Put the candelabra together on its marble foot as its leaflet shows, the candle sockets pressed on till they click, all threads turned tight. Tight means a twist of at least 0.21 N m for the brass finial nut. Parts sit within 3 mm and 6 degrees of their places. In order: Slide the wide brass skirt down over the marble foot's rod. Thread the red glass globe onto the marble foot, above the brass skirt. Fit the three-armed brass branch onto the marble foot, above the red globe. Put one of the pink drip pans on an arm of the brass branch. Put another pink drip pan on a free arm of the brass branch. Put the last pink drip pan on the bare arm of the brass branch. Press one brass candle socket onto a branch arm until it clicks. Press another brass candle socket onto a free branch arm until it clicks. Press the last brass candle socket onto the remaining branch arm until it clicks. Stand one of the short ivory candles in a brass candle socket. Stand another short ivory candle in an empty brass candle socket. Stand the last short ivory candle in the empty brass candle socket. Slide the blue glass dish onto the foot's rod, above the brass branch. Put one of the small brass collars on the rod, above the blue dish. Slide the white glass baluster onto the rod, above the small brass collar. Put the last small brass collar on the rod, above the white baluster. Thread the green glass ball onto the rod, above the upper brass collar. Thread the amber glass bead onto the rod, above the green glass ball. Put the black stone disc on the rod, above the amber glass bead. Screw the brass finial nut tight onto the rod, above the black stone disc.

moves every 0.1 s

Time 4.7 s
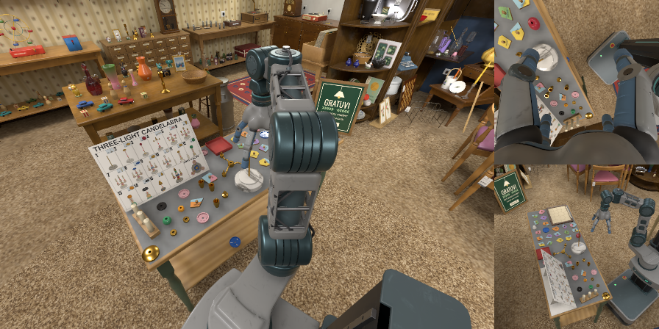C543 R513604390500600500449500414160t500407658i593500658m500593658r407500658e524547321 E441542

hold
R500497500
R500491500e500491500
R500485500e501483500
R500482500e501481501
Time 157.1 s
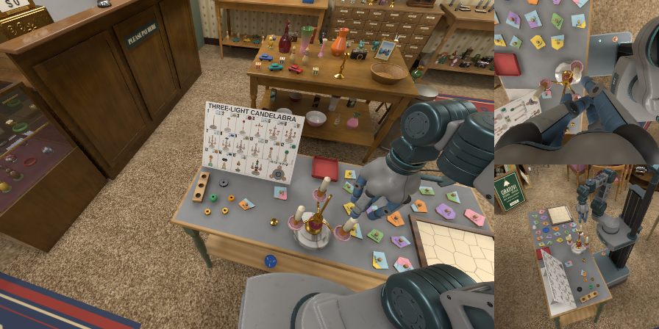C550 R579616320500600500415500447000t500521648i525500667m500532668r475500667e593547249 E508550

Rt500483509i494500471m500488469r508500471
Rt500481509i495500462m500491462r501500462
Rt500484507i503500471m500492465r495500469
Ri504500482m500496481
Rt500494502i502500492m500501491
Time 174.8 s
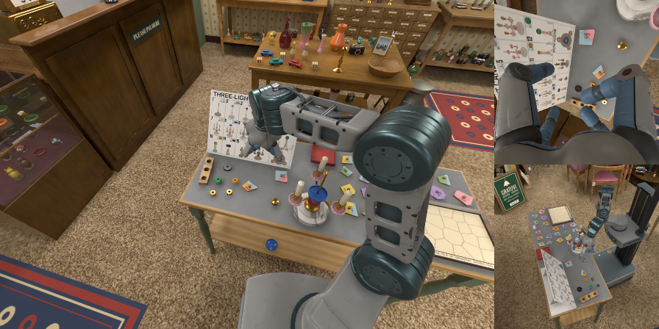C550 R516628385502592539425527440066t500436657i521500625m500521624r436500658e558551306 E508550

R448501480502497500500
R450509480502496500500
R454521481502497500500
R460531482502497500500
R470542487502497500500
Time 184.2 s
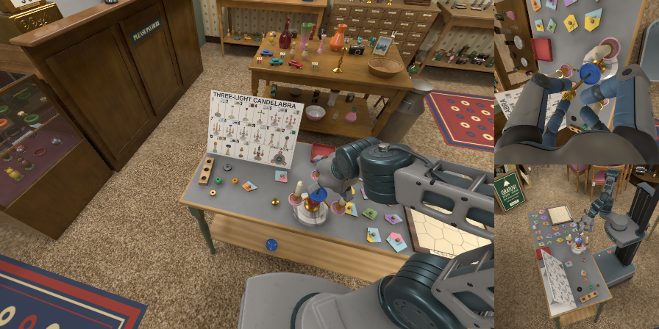C550 R566634352511588546417533456026t500476657i521500625m500521624r469500658e591545267 E508550

R500531500
R499531500
R499531500e485501514
R500530500e484503514
R500529500e485505516
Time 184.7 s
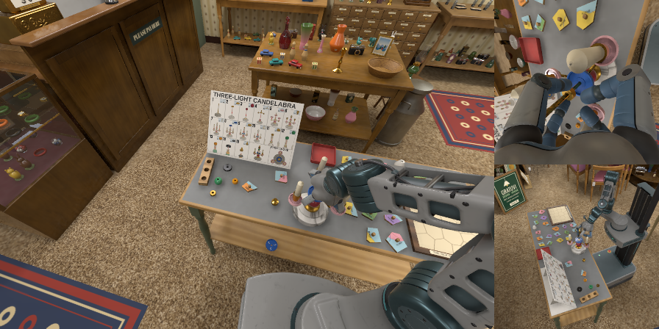C550 R566651352511588546417533455026t500476657i521500625m500521624r469500658e584545275 E508550

R500528500
R500522500
R499516500
R499508500
hold
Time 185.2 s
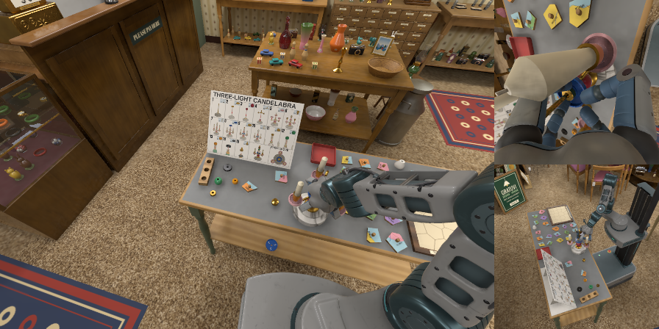C550 R566659352511588546417533455026t500475657i521500625m500521624r469500658e579547281 E508550

hold
hold
Rt500497499r498500499
hold
Rt500497499
Rt500497499r497500500
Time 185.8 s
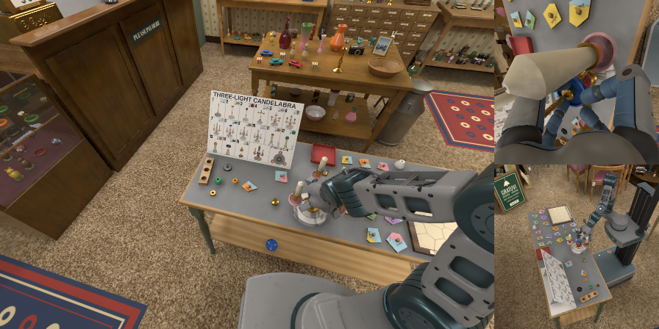C550 R566659352511588546417533455030t500472656i521500625m500521624r467500657e579547281 E508550

Rt500497499r496500501
Rt500496500r496500501
Rt500494501r495500501
Rt500493502
Rt500493501r495500501
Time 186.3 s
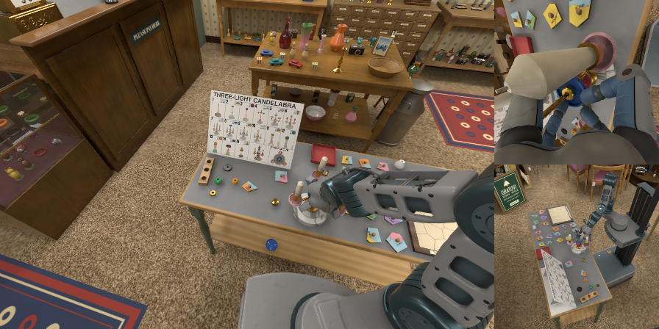C550 R566659352511588546417533455035t500466656i521500625m500521624r465500658e579547281 E508550

Rt500492502
Rt500491502
Rt500493501r495500501
Rt500496500r495500501
R500499500t500499499r486500501
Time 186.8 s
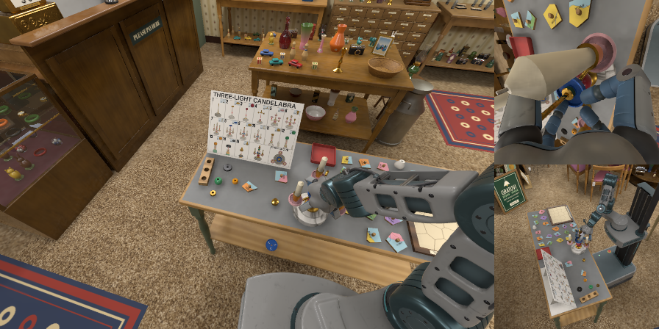C550 R566659352511588546417533455046t500456658i521500625m500521624r464500658e579547281 E508550

R499492498r485500501
R498483496r485500501
R499469493499502500500r496500500
R499457493499503500500t500499501r503500499
R502450498499503500500r505500499
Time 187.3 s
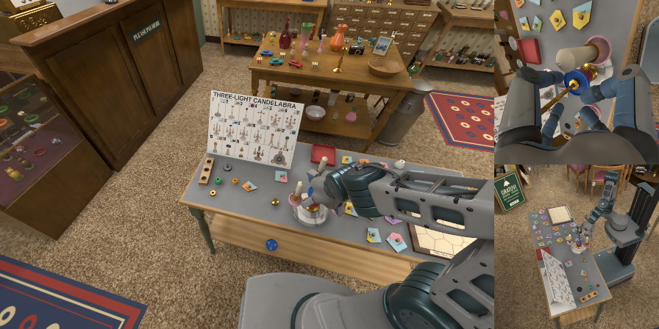C550 R566650350511588545416533456046t500456657i521500625m500521624r450500659e585545271 E508550

R507450506499504500500
R514456519499504501500
R519465532499504501500
R524478542499504500500
R525490547499504500500
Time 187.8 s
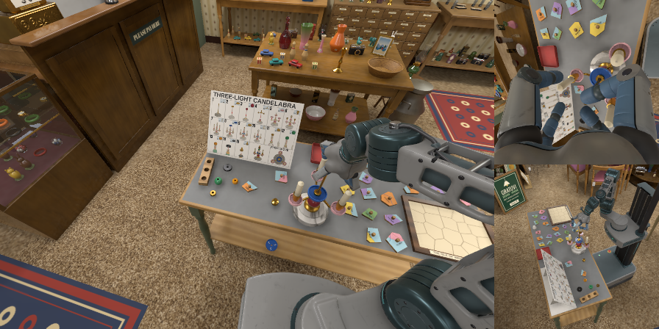C550 R574626361513589543413531462047t500455658i521500625m500521624r454500658e588545271 E508550

R526499549500504500500
R526503549500504500500
R528505548500504500500
R529506546500504499500
R533506543501504499500e503515538
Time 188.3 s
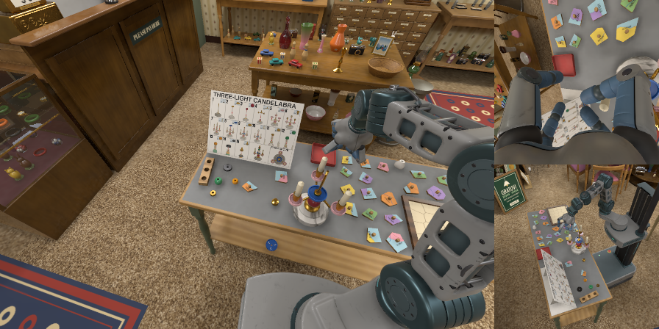C550 R588628387516590540410530467047t500455658i521500625m500521624r454500658e584548293 E508550

R536506541501504500500
R541507536501504500500
R543507533501504500500
R546507528501504500500
R549506523501504500500
